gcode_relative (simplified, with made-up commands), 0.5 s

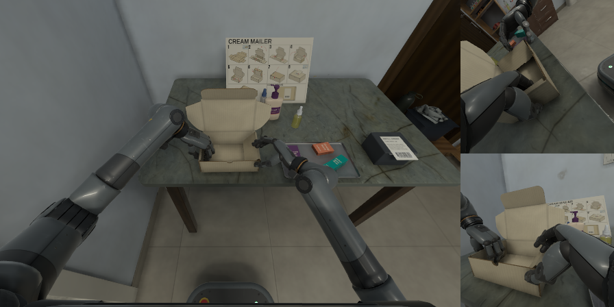R 547 -96 828, 27 76 -59, 91 0 41, 55, tips 17 10 124, 27 83 124, 6 81 124, -16 87 121. L 573 115 772, 0 6 -100, -7 100 6, 4, tips 16 -43 121, 25 -62 123, 6 -64 122, -14 -65 120. Base. Head 0 50. Camera 122 0 1332, 65 0 -76, 0 -100 0

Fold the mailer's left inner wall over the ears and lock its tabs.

T1 G91 G1 X0.3 Y1.3 Z-0.3 A0.0 B0.0 C0.0 S40.0
T1 M100 (middle) 0.0 3.6 0.7
T1 M100 (ring) 0.2 -3.2 -0.3
T2 G91 G1 X-1.3 Y1.4 Z15.8 A-0.2 B0.4 C-0.7 S0.0
T2 M100 (thumb) -2.7 18.2 9.7
T2 M100 (index) 1.2 -10.0 4.1
T2 M100 (middle) 0.0 -4.7 1.9
T2 M100 (ring) 0.0 -2.2 0.6
M100 (base) 0.1 0.0 -0.1
